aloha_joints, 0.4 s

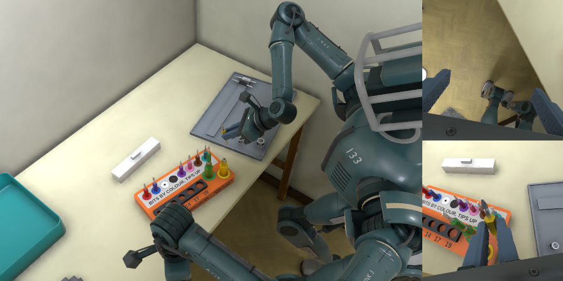R joints 119 33 -114 135 -122 85 116, 434 -126 180, 71 -13 -69, -17 -99 0, 12. L joints 121 55 -108 84 107 -100 43, 490 351 251, 0 0 -100, 26 -97 0, 110. Torso joints 272. Base. Camera 384 666 1060, 8 -65 -76, -99 -13 1
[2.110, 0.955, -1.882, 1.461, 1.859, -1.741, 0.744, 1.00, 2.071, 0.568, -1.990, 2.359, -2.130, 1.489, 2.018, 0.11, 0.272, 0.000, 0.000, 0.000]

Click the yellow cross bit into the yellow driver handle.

[2.110, 0.955, -1.881, 1.462, 1.859, -1.741, 0.744, 1.00, 2.005, 0.298, -2.042, 2.367, -2.306, 1.716, 2.315, 0.00, 0.273, 0.000, 0.000, 0.000]
